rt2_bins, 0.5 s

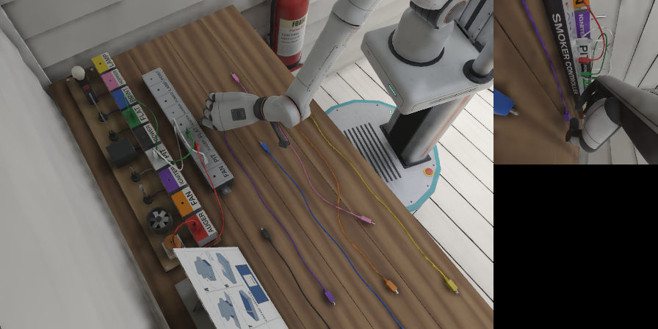R 698 -42 28, 9 -75 -65, 99 4 10, 9, tips 24 45 154, 25 88 156, 9 61 105, -14 57 94, -30 56 85. Base. Camera 864 703 1119, -15 -44 -89, -94 34 0

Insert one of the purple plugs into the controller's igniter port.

0 128 123 109 127 127 112 238 128 128 128 128 128 128 128 128 128 128 128 128 128 128 128 128 128 128
